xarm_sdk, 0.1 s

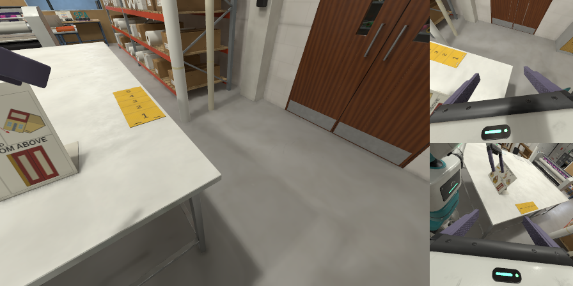R 397 -246 1386, 15 84 -53, 96 0 28, 128. L 367 248 1292, 54 -51 -67, -53 -83 19, 128. Base. Head 0 41. Camera 154 0 1362, 75 0 -66, 0 -100 0
right.set_servo_cartesian([397.4, -246.5, 1386.3, 151.8, -53.4, 113.6])
right.set_gripper_position(850)
left.set_servo_cartesian([367.4, 248.1, 1292.4, 164.0, -45.6, -21.1])
left.set_gripper_position(850)
base.move(0.0, 0.0, 0.0)
head.move(-0.1, 41.4)

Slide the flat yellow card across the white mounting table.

right.set_servo_cartesian([397.2, -246.5, 1386.4, 151.7, -53.3, 113.6])
left.set_servo_cartesian([367.4, 248.0, 1292.5, 164.1, -45.5, -21.2])
base.move(5.5, -0.3, 7.4)
